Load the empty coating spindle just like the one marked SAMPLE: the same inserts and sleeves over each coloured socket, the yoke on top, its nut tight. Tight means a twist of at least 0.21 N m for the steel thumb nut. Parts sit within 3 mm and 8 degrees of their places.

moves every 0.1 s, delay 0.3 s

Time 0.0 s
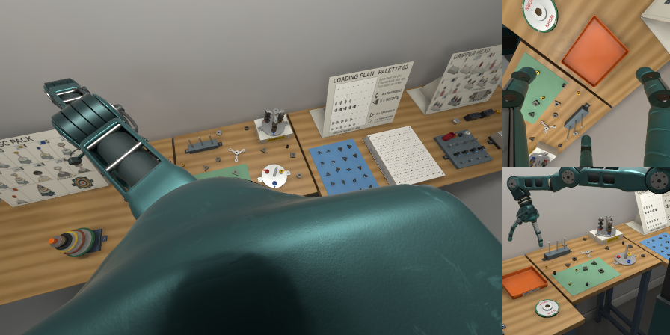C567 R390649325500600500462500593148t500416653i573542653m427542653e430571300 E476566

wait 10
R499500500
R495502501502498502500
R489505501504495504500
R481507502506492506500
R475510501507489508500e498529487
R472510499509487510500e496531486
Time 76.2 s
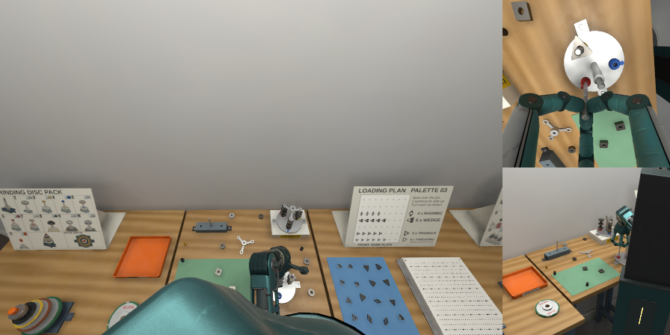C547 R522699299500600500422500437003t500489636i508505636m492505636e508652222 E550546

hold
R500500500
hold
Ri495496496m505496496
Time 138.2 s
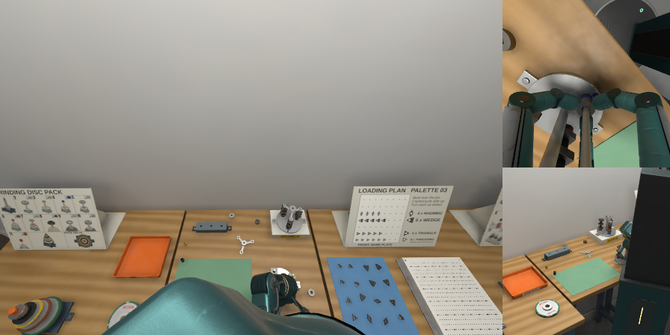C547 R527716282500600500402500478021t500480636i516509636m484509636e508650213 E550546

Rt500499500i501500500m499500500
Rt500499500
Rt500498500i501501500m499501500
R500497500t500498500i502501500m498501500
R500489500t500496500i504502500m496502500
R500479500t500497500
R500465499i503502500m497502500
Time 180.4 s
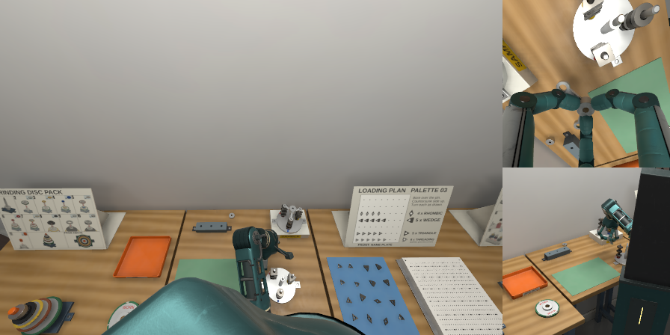C547 R514692310500600501413500451018t500482635i514508636m484509636e507653241 E550546

R524496473500499499500
R515502483
R507506492
R503505497
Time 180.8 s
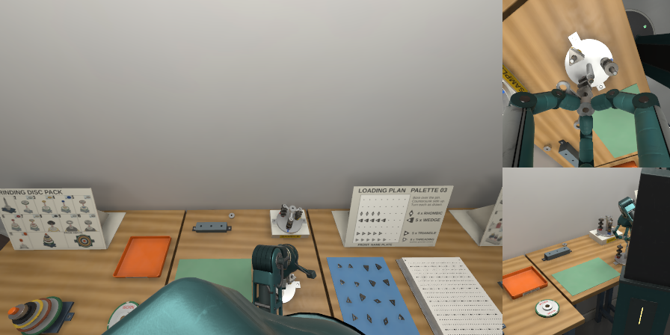C547 R526687295499600500413500450018t500482635i514508636m484509636e508653226 E550546

R501502500
hold
hold
R500506500499501501500
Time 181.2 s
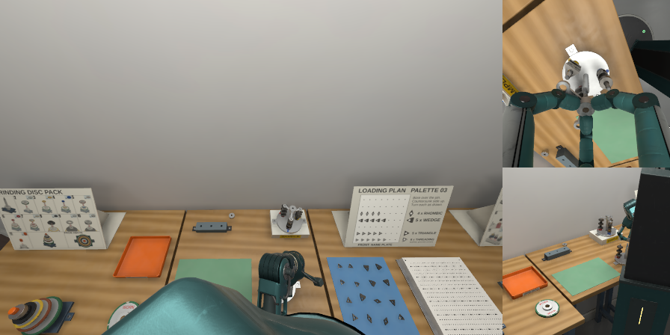C547 R530689291500600500414500450018t500482635i514508636m484509636e506652220 E550546

R500512500498501502500
R500512500498500502500
R500509501
R500508500
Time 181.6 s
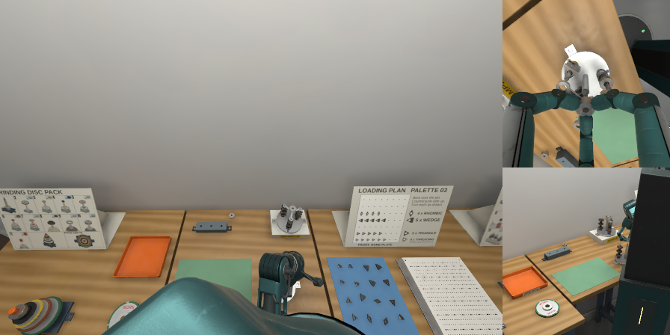C547 R530690291499600499413499450018t500482635i514508636m484509636e506652221 E550546

R500508500
R500508500
R500507500
R500505500
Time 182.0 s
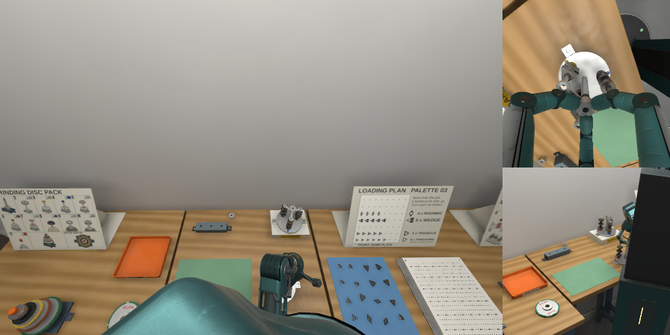C547 R529695291498600498413497450018t500482635i514508636m484509636e506652221 E550546

R500504500
hold
Rt500503499i491496494m509496494
Ri491496494m509496494
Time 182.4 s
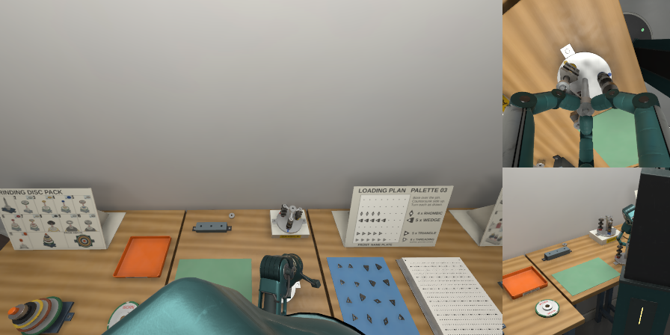C547 R529697292498600498413497450018t500482635i514508636m484509636e506652220 E550546

Ri491496493m509496494
Ri493497496m507497496
R500501500t500501500i497499499m503499499
Rt500499500i501500500m499500500
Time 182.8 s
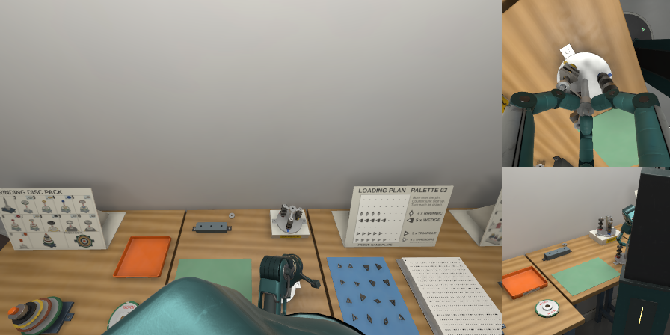C547 R529698292498600498413497450019t500482636i514508636m484509636e506652220 E550546

Rt500499500i501501500m499501500
Rt500498500i502501500m498501500
Rt500497500i502501500m498501500
R500498500t500493501i506504500m495503500
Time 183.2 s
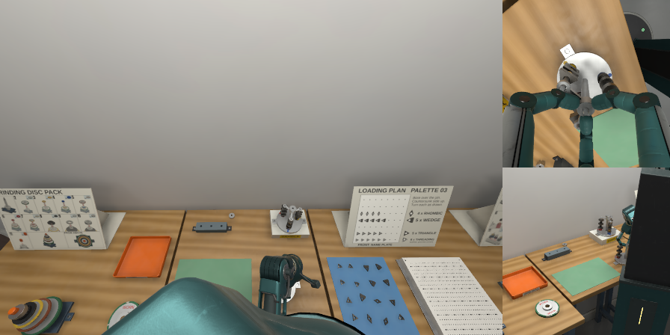C547 R529698292498600498413497450021t500481636i515509637m483510637e506652220 E550546

R500489500501500499500t500491501i507504500m494503500
R497481504502500498500t500495500
R487480518502499498500t500499500m498501500
R476484534
R470488543500498500500t500501500
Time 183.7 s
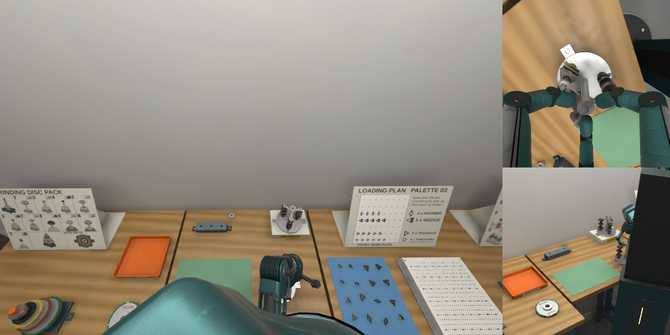C547 R529696292498600499413498450033t500474637i520512637m479512636e506652220 E550546

R468491546499498500500
R468492547499498500500
R468493546500498501500
R469493544500498501500
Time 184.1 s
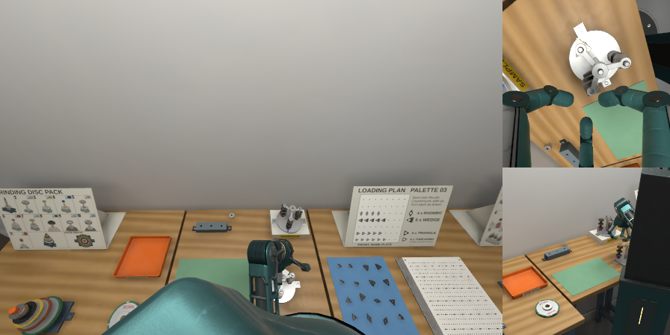C547 R521689304500600501414501449037t500473637i523513637m477513636e508653233 E550546

R469493544500498500500
R468494545501498500500
R468495546501498501500
R468496546501498501500
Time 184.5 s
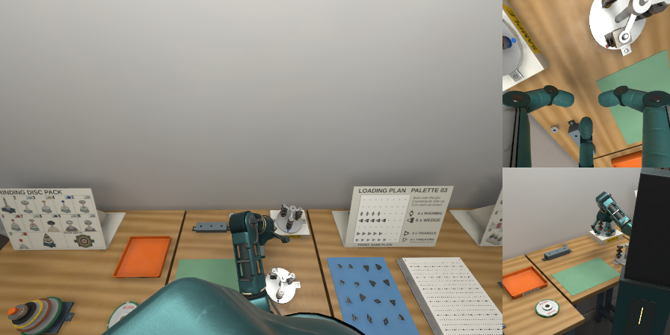C547 R508686324500600499416500446037t500473636i523513637m477513636e505651254 E550546

R468496545501498501500
R468497545501498500500
R469498545501498500500
R471499542500498500500
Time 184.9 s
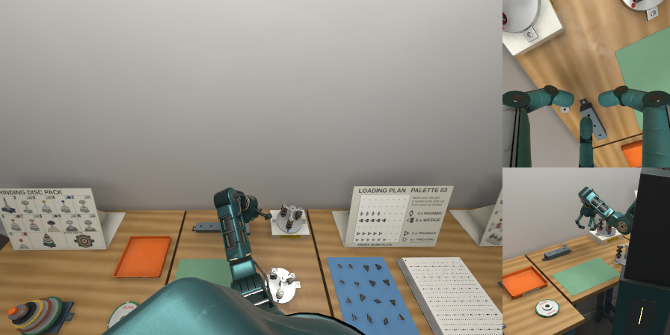C547 R495684344500600499417500444037t500473636i523513637m477513636e497644273 E550546

R474501537500498501500
R482505525
R491507513
R498505505
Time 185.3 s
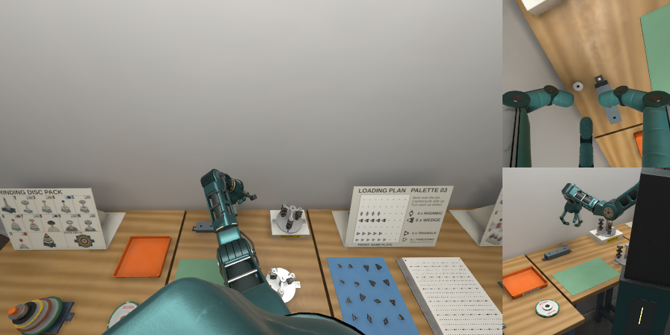C547 R482683363501600499419500441037t500473636i523513637m477513636e489629291 E550546

hold
R501501500501500500500
hold
hold
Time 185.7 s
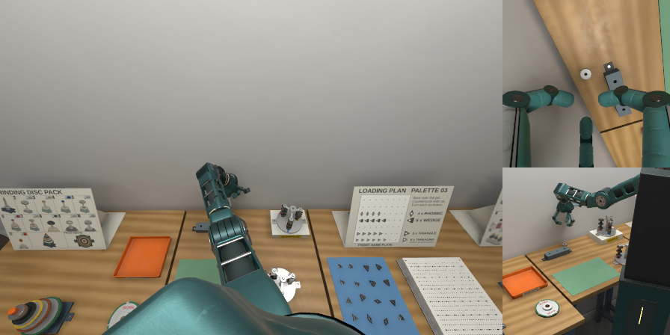C547 R477685371500600499420499441037t500473636i523513637m477513636e485620299 E550546

R500504500e500505499
R500510499e500512499
R501517499e500518499
R500522500e500520500
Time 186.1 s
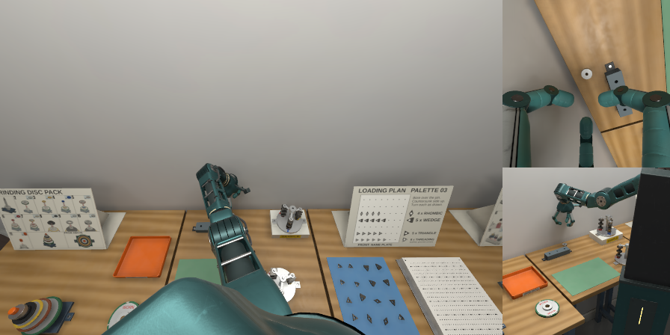C547 R477685371500600500420500441037t500473636i523513637m477513636e485620299 E550546

R500527500e500520501
R500525500e500520501
R500521501e500520500
R500520500e500521500
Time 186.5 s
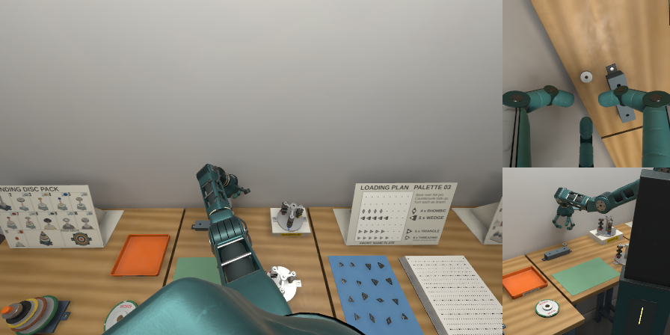C547 R477686371500600500420500441037t500473636i523513637m477513636e485620299 E550546

R500520500e500521500
R500521500e500522500
R500521500e500523499
R500522500e500523499
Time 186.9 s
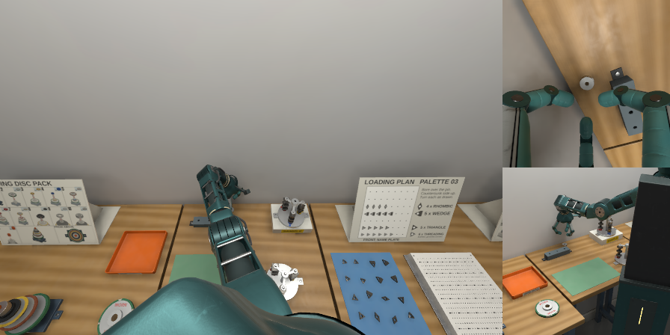C547 R477687371500600500420500441037t500473636i523513637m477513636e485620299 E550546

R500522500e500523499
R500519500e500523499
R501513499e501521499
R500506500e500512499
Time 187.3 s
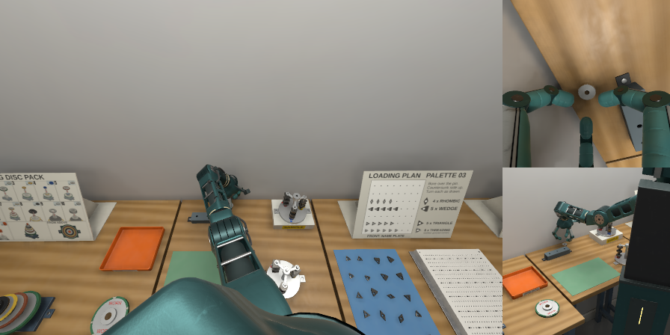C547 R477687371500600500420500441037t500473636i523513637m477513636e485620299 E550546

R500502500e500503500
hold
hold
hold
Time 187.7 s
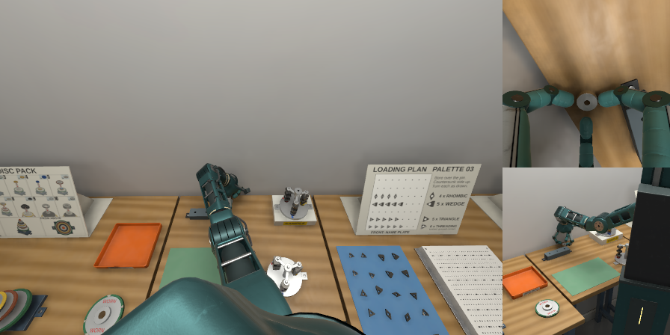C547 R477685371500600500420500441037t500473636i523513637m477513636e485620298 E550546

R501508499t500502500i498499500m501499500
R501514499t500505500i495497500m504497500
R500511499
R500504500t500504500i495497500m504497500
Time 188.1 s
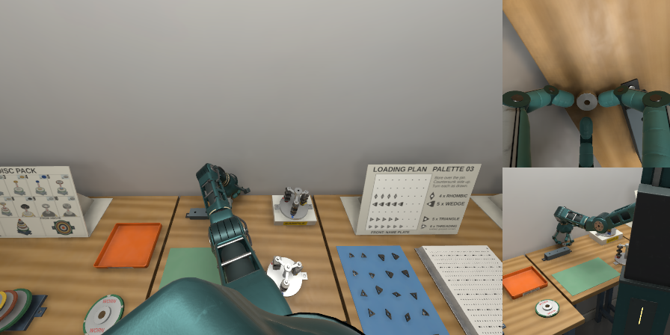C547 R477685371500600500420500441037t500473636i523513637m477513636e485620299 E550546

R500502500t500503500i499500500m504497500
Rt500499500i499499499m501499500
Rt500500498i495497497m504498497
Rt500503497i492495495m506496495
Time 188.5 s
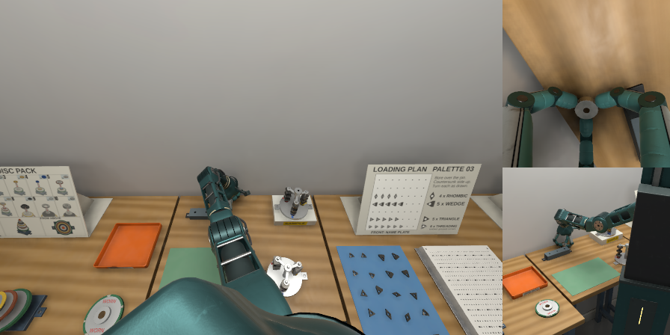C547 R477689371500600500420500441028t500478636i519511637m481511637e485620299 E550546

hold
Rt500502499i495497498m504497498
hold
hold
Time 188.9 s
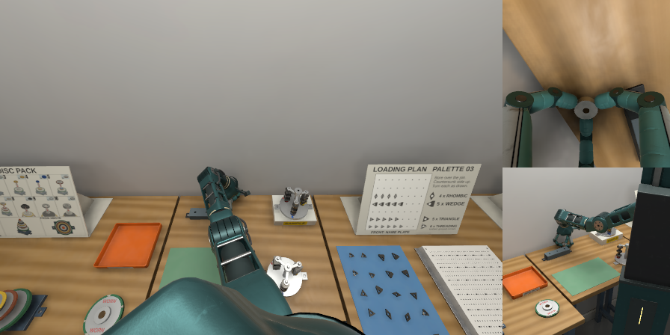C547 R477689371500600500420500441026t500478635i518510636m482511636e485620299 E550546

R500498500i495497497
R500493500e500493500
R500486500e500484500
R500479500e500479500
R500474500e500480499
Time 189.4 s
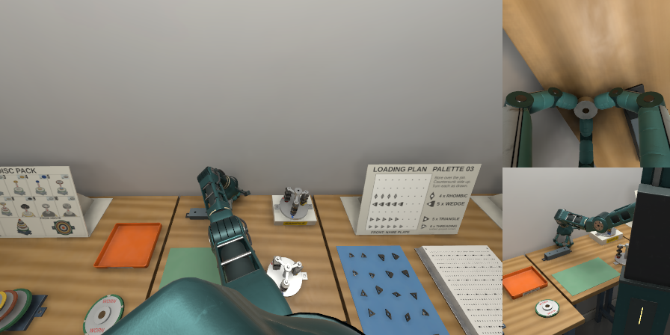C547 R477689370500600500420500441026t500478635i518510636m482511636e485620299 E550546

R500475500e500481499
R500478500e500481499
R500480499e500481499
R500480500e500480500
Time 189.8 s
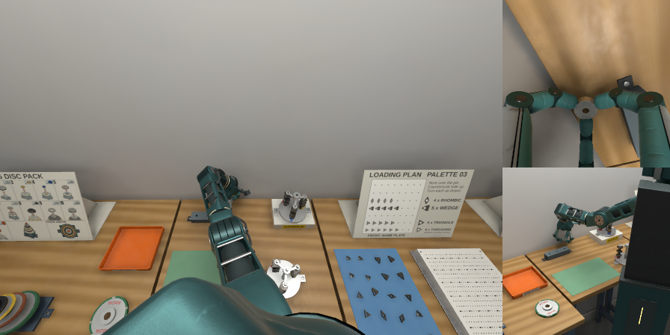C547 R477688371500600500420500441026t500478635i518510636m482511636e485621299 E550546

R500480500e500480500
R501480500e500480500
R501481499e500480500
R500480500e500479500
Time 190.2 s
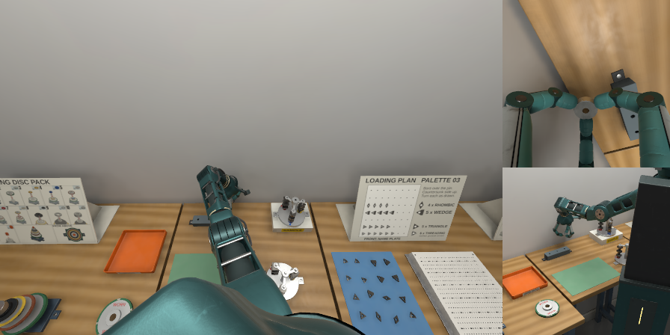C547 R477688371500600500420500441026t500478635i518510636m482511636e485621299 E550546

R500480500e500480500
R500482500e500480500
R500489499i496496497m504496497e499480501
R500495500
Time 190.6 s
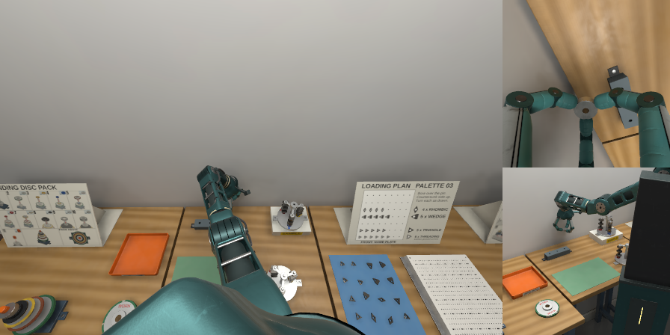C547 R477688371500600500420500441026t500478635i518510636m482511636e485621299 E550546

hold
hold
hold
Ri496496497m504496497
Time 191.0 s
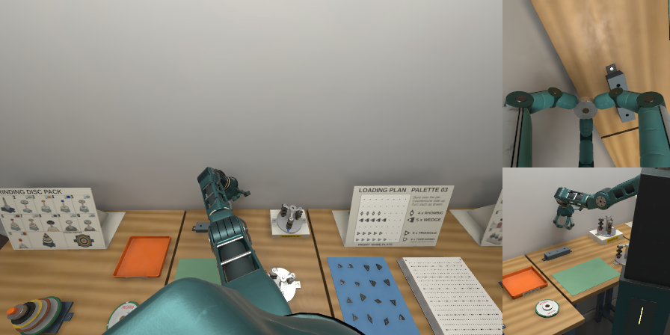C547 R477690371500600500420500441026t500478635i518510636m482511636e485619299 E550546

R501499499500499500500i496496497m504496497
R502497497i496496497m504496497
R505495492i496496497m504496497
R510494486500499500500i496496497m504496497
R516495478500498500500i496496497m504496497
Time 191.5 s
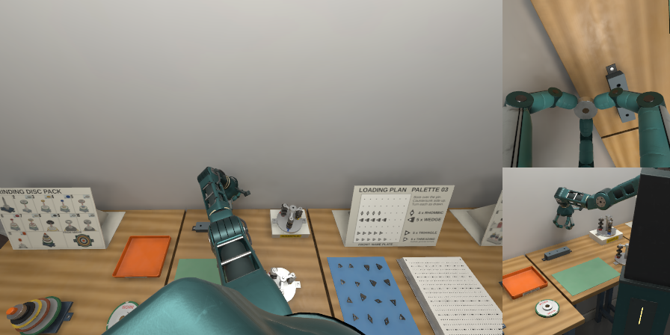C547 R477689371500600500420500440026t500478635i518510636m482511636e485620299 E550546

R522494468500497500500i496496497m504496497
R527494461500497500500t500503499i495495497m505495497
R530495457500497500500t500504498i494495496m505495496
R531497457499497500500i494494496m506495496
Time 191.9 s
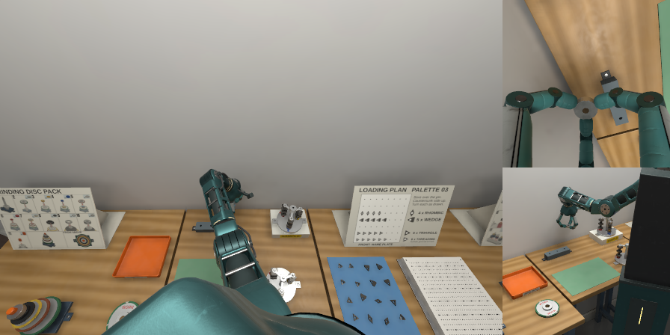C547 R481687365500600500421500439026t500478635i518510636m482510636e489629291 E550546

R530498457499497500500i494494496m506494496
R530498458499497500500i494494495m506495496
R530498458499496499500i494494495m506495496
R530498457500496499500i494494496m506495496
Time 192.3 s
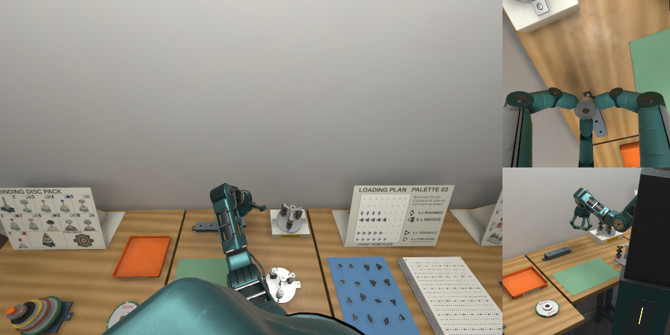C547 R493685347500600501424500435026t500478635i518510636m482510635e497643274 E550546

R530499457500497500500i494494496m506494496
R530500458499497500500i494494496m506494496
R530500458499497500500i494494496m505494496
R530501458499497500500i494494496m505494496
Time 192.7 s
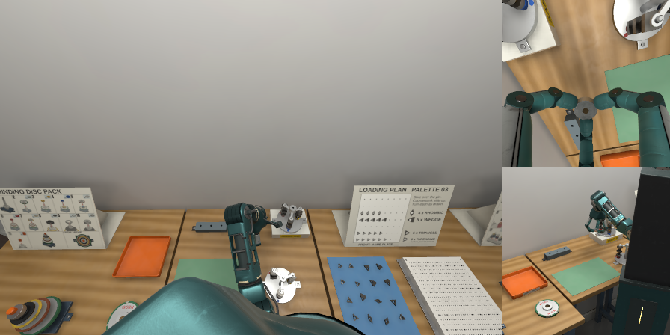C547 R505684328500600501427500431025t500478636i517510636m482510635e504651255 E550546

R530502457500497499500t500503499i496495498m504496498
R528503459500497499500i497496498m503496498
R525504464500497500500i497496498m503496498
R520505471500497500500i496496497m503496497
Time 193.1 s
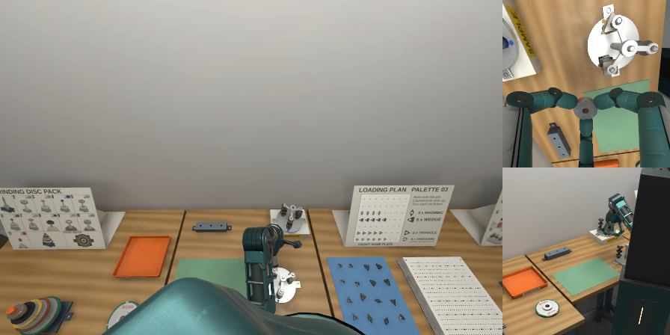C547 R518684310499600500431500428025t500478636i518510636m482510635e508653236 E550546

R512507483i496495497m503496498
R505508492i496495497m503496498
Ri496495497m503496498
Ri496495497m503496497
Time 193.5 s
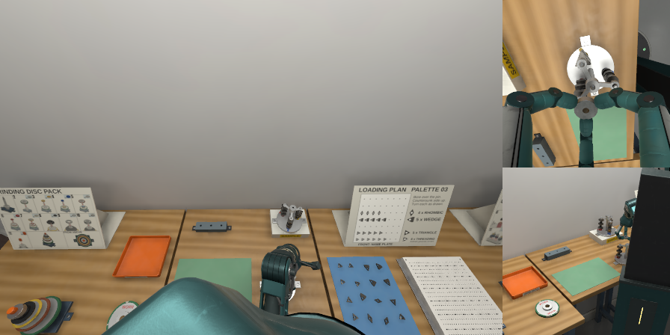C547 R528686294499600501434500425026t500478636i518510636m482511636e505652220 E550546

Ri496495497m503496497
Ri496495497m503496498
R501501500499500499500i496495497m503496498
R501506500499500498500i496495497m503496498
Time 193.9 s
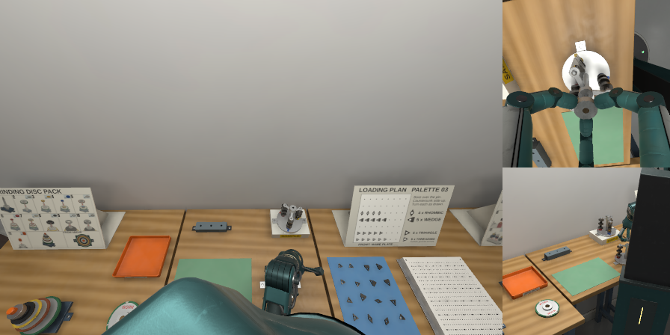C547 R529688291500600500434500425026t500478636i518510636m482511636e504651217 E550546

R501509500499500497500i496495497m503496498
R501508500499500498500t500503498i496495497m503496498
R500505500i496495497m503496498
R500503500i496495497m503495498
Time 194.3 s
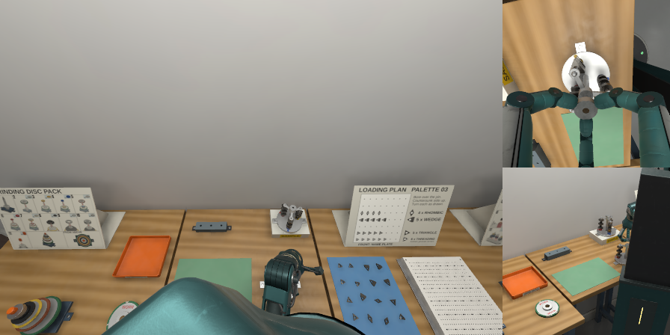C547 R530689292501600499434500425026t500478636i518510636m481511636e504651217 E550546

R500503500i496495497m503495498
R500503500i496495497m503495498
R500502500500502500500i496495497m504495498
R501500500500509500500i497495497m504495498
